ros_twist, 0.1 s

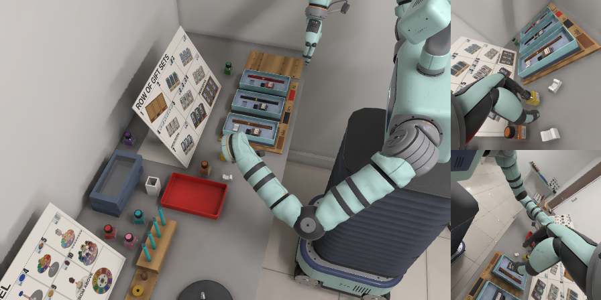R 358 -78 328, 0 0 -100, 9 100 0, 23, tips 12 15 105, 13 64 106, 5 36 62. L 533 168 72, 0 -1 -100, -46 89 -1, 16, tips 13 -19 104, 13 -60 105, 5 -37 62. Base. Camera 329 938 1142, 17 -58 -79, -96 -28 0

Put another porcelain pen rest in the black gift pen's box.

right_twist: {linear: {x: 0.000, y: 0.000, z: 0.000}, angular: {x: 0.00, y: 0.00, z: 0.00}}
right_gripper: {position: 0.023}
right_thumb: {thumb_x: 0.000, thumb_y: 0.000, thumb_z: 0.000}
right_index: {index_x: 0.000, index_y: 0.000, index_z: 0.000}
right_middle: {middle_x: 0.000, middle_y: 0.000, middle_z: 0.000}
left_twist: {linear: {x: -0.016, y: 0.109, z: -0.051}, angular: {x: 0.06, y: 0.00, z: -0.68}}
left_gripper: {position: 0.016}
left_thumb: {thumb_x: 0.000, thumb_y: 0.000, thumb_z: 0.000}
left_index: {index_x: 0.000, index_y: 0.000, index_z: 0.000}
left_middle: {middle_x: 0.000, middle_y: 0.000, middle_z: 0.000}
cmd_vel: {linear: {x: 0.000, y: 0.000}, angular: {z: 0.00}}
